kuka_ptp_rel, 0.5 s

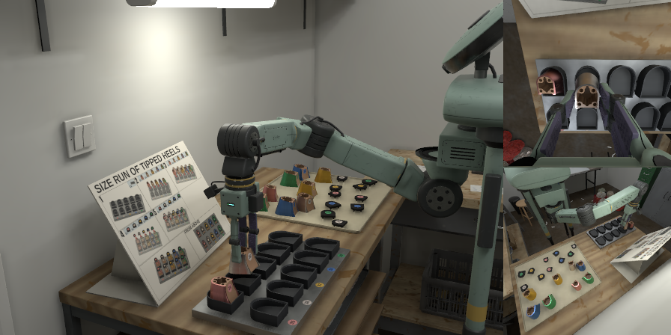R joints -11 113 -86 77 -68 98 90, 570 454 963, 0 0 -100, 1 -100 0, 40. Torso joints 581. Base. Camera 82 1337 1451, 44 -85 -29, -89 -46 -2

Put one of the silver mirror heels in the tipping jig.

PTP_REL {A1 0.19, A2 -0.51, A3 -0.40, A4 0.42, A5 -0.37, A6 -0.59, A7 -0.01}
GRIP(28.3)
